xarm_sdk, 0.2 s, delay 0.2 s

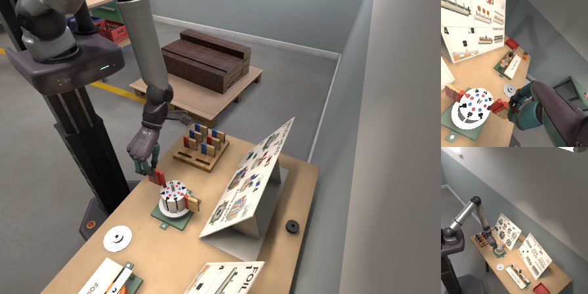R 446 15 1028, 1 -1 -100, 27 -96 2, 7, tips 15 36 124, 25 57 126, 7 58 125, -10 43 56, -22 42 51. Base. Camera 925 -215 1625, -46 54 -71, 74 67 3
arm.set_servo_cartesian([446.4, 15.1, 1027.9, 179.0, -0.4, 15.8])
arm.set_gripper_position(58)
arm.move_thumb(14.9, 35.9, 124.2)
arm.move_index(24.5, 57.1, 125.5)
arm.move_middle(6.6, 57.7, 125.3)
arm.move_ring(-10.0, 43.1, 55.8)
arm.move_little(-22.0, 42.2, 50.8)
base.move(0.0, 0.0, 0.0)

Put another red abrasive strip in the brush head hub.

arm.set_servo_cartesian([446.9, 15.5, 1017.1, 178.7, -0.4, 15.4])
arm.set_gripper_position(0)
arm.move_thumb(18.3, 57.0, 116.1)
arm.move_index(21.9, 45.9, 121.3)
arm.move_middle(5.5, 47.1, 120.1)
arm.move_ring(-10.2, 43.4, 55.7)
arm.move_little(-21.4, 41.3, 51.2)
